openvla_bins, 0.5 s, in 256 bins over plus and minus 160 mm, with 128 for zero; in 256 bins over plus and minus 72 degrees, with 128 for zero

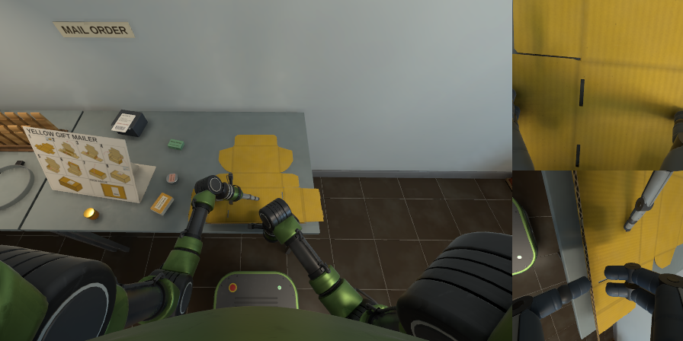R 56 198 877, 0 0 100, 0 -100 0, 15, tips 0 -16 123, 12 16 126, -12 16 126. L -100 128 995, -2 30 95, 100 2 1, 126, tips 0 104 126, 12 -102 129, -12 -102 129. Base. Head 0 60. Camera 925, 0 -50 -87

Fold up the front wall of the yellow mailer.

128 91 161 128 128 128 66 128 114 139 128 133 132 128 133 132 128 128 128 128 128 128 255 128 127 128 128 128 128 128 128 128 128 128 128 128 128
